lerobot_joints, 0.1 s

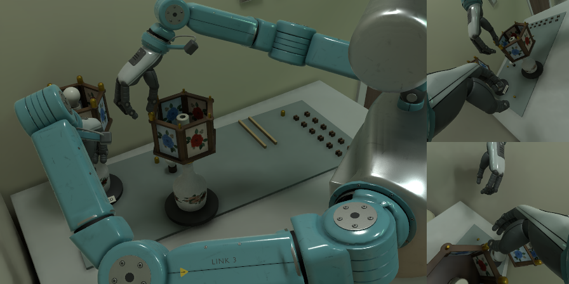R joints 101 3 -63 49 86 -76 -14, 610 31 367, -4 3 -100, 51 86 1, 22, tips 16 29 124, 24 67 125, 7 66 125. L joints 84 36 -40 76 84 -93 -26, 577 220 356, 0 0 -100, -50 87 0, 34, tips 15 -22 124, 24 -71 125, 7 -71 125. Torso joints 296. Base. Camera 2 682 927, 43 -67 -60, -86 -51 -5
{"right_j1.pos": 100.7, "right_j2.pos": 3.1, "right_j3.pos": -63.3, "right_j4.pos": 48.8, "right_j5.pos": 86.2, "right_j6.pos": -76.4, "right_j7.pos": -13.9, "right_grip.pos": 23, "right_thumb_x.pos": 15.9, "right_thumb_y.pos": 29.1, "right_thumb_z.pos": 123.6, "right_index_x.pos": 23.7, "right_index_y.pos": 66.7, "right_index_z.pos": 125.1, "right_middle_x.pos": 6.7, "right_middle_y.pos": 66.5, "right_middle_z.pos": 124.9, "left_j1.pos": 84.0, "left_j2.pos": 35.9, "left_j3.pos": -40.3, "left_j4.pos": 76.5, "left_j5.pos": 84.3, "left_j6.pos": -93.3, "left_j7.pos": -26.1, "left_grip.pos": 35, "left_thumb_x.pos": 15.5, "left_thumb_y.pos": -22.3, "left_thumb_z.pos": 124.2, "left_index_x.pos": 24.0, "left_index_y.pos": -71.4, "left_index_z.pos": 125.3, "left_middle_x.pos": 6.6, "left_middle_y.pos": -71.2, "left_middle_z.pos": 125.1, "t1.pos": 296.2, "forward.pos": 0.0, "left.pos": 0.0, "turn_left.pos": 0.0}

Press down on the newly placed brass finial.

{"right_j1.pos": 98.9, "right_j2.pos": 3.6, "right_j3.pos": -63.8, "right_j4.pos": 49.3, "right_j5.pos": 85.5, "right_j6.pos": -75.5, "right_j7.pos": -14.5, "right_grip.pos": 26, "right_thumb_x.pos": 15.6, "right_thumb_y.pos": 26.9, "right_thumb_z.pos": 124.2, "right_index_x.pos": 23.9, "right_index_y.pos": 67.3, "right_index_z.pos": 125.1, "right_middle_x.pos": 6.8, "right_middle_y.pos": 66.4, "right_middle_z.pos": 124.9, "left_j1.pos": 84.2, "left_j2.pos": 35.6, "left_j3.pos": -40.4, "left_j4.pos": 75.7, "left_j5.pos": 84.2, "left_j6.pos": -93.3, "left_j7.pos": -26.5, "left_grip.pos": 35, "left_thumb_x.pos": 15.6, "left_thumb_y.pos": -22.1, "left_thumb_z.pos": 124.3, "left_index_x.pos": 24.0, "left_index_y.pos": -70.8, "left_index_z.pos": 125.3, "left_middle_x.pos": 6.6, "left_middle_y.pos": -71.2, "left_middle_z.pos": 125.1, "t1.pos": 295.5, "forward.pos": 0.0, "left.pos": -0.1, "turn_left.pos": 0.0}
